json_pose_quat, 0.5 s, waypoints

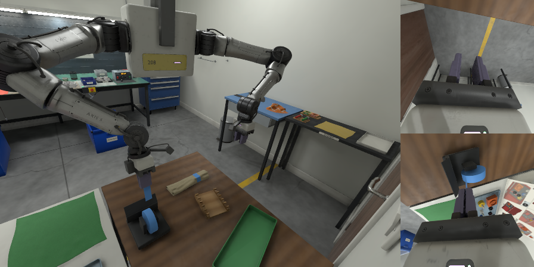R 470 -206 190, 25 5 -97, 95 17 26, 1. L 379 279 208, 0 0 -100, -99 -14 0, 25. Base. Camera 938 -286 644, -75 45 -48, 47 88 8
{"right": {"position": [0.470, -0.206, 0.190], "rotation": [0.083, 0.636, 0.761, 0.100], "gripper": 0.001}, "left": {"position": [0.379, 0.279, 0.208], "rotation": [0.001, -0.755, 0.656, 0.000], "gripper": 0.025}, "base": [0.000, 0.000, 0.000]}

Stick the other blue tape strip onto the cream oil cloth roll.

{"right": {"position": [0.438, -0.105, 0.159], "rotation": [0.105, 0.633, 0.757, 0.126], "gripper": 0.000}, "left": {"position": [0.379, 0.280, 0.209]}}
